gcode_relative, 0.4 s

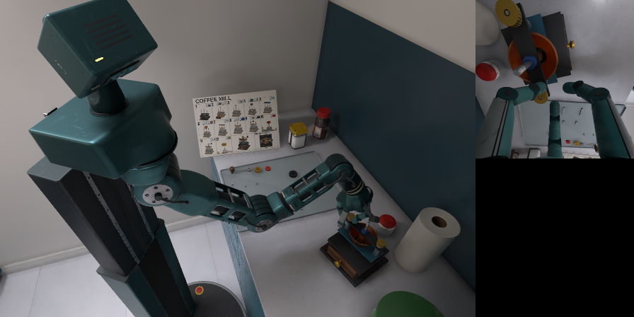R 540 288 184, 0 0 -100, -99 -13 0, 33, tips 0 -25 152, 21 12 152, -21 12 152. Base. Camera 407 -343 991, -26 68 -68, 94 32 -4

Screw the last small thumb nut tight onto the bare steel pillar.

G91 G1 X14.9 Y14.3 Z11.9 A-0.1 B-0.2 C13.2 S31.2
M100 (thumb) 0.0 -1.1 0.8
M100 (base) -0.2 0.0 0.0
